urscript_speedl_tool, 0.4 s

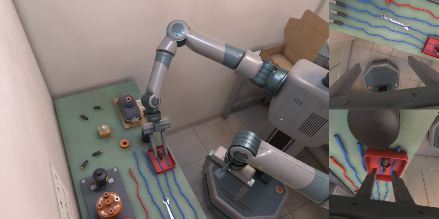R 71 1050 587, 23 77 -60, 93 0 37, 40. L 271 832 354, 0 100 0, -77 0 64, 128. Base. Camera 1096, 7 77 63, 100 -9 0

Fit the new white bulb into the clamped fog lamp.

speedl(in_tool([-0.045, -0.031, -0.105, 0.00, 0.09, 0.00]), a=5) # right
rq_move(176) # right
speedl(in_tool([0.000, 0.000, 0.000, 0.00, 0.00, 0.00]), a=5) # left
rq_move(0) # left
set_base([0.000, 0.000, 0.000])
